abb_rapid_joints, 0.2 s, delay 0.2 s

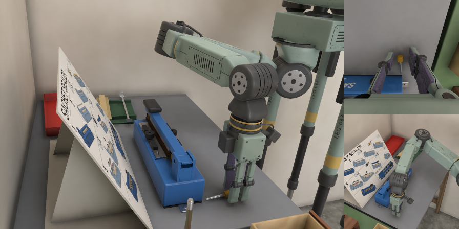R joints 33 103 -84 124 -76 88 -78, 566 200 788, 0 0 -100, 19 98 0, 36. Torso joints 539. Base. Camera 986 619 1201, -47 -79 -40, -87 48 7
MoveAbsJ [32.9,102.8,-84.3,123.8,-76.3,87.6,-77.7], vmax, fine, tool0;
g_MoveTo 36.3;
Set_torso [539.4];
Set_base [0.0,0.0,0.0];

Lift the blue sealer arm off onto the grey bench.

MoveAbsJ [41.9,108.7,-76.2,120.3,-66.7,92.1,-64.6], vmax, fine, tool0;
